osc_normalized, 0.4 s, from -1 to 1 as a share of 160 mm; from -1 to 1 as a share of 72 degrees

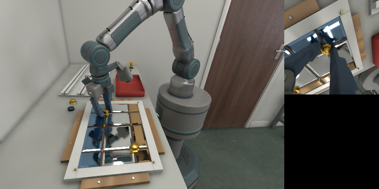R 480 259 34, -13 -14 -98, -66 -73 19, 33. Base. Camera 440 808 405, -17 -86 -48, -99 15 8

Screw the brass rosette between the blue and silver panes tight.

[0.017, 0.000, -0.008, -0.005, 0.000, 0.121, 0.99, 0.000, 0.000, 0.000]
